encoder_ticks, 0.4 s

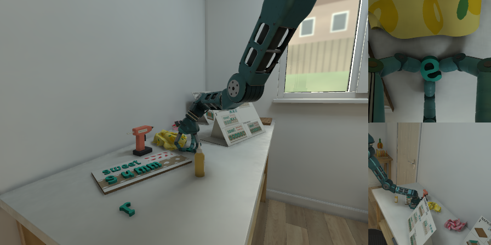R joints 19 26 60 40 -77 99, 533 -86 -1, 0 0 -100, -56 -83 0, 30, tips 0 -23 138, 21 12 138, -20 12 137. Torso joints 743. Base. Camera -29 463 287, 72 -67 -19, -68 -73 -3
2268,2340,2728,2500,1174,3169,30,0,-23,138,21,12,138,-20,12,137,743,0,0,2048

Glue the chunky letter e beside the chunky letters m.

2268,2339,2726,2500,1175,3168,15,0,-22,134,16,9,133,-16,9,133,743,0,0,2048
